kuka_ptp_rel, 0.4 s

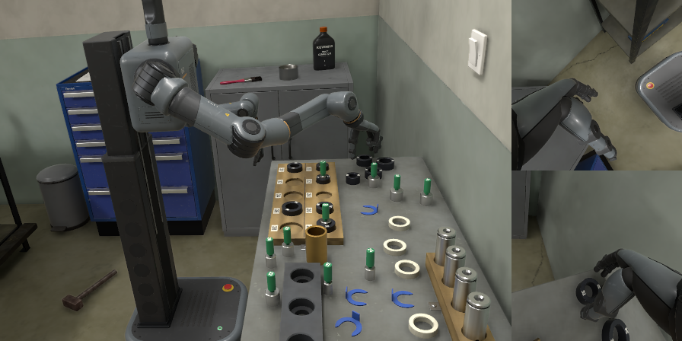R joints 54 22 -51 74 44 -58 18, 685 20 896, 0 0 -100, 80 59 0, 74, tips 17 1 124, 28 92 125, 6 92 125, -13 40 66. L joints -32 18 -8 132 8 -100 8, 239 316 776, -62 9 -78, -78 -5 62, 96, tips 17 13 122, 29 -106 123, 6 -107 125, -18 -107 121. Torso joints 674. Base. Camera 492 -1485 1543, -10 90 -42, 99 8 -8

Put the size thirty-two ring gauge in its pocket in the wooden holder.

R: PTP_REL {A1 -0.69, A2 -0.79, A3 -0.59, A4 -1.68, A5 -0.58, A6 1.70, A7 -0.43}
R: GRIP(61.8)
R: SET_thumb({thumb_x -0.2, thumb_y 7.6, thumb_z 0.1})
R: SET_index({index_x 0.1, index_y -6.0, index_z 0.0})
R: SET_middle({middle_x 0.0, middle_y -7.7, middle_z 0.0})
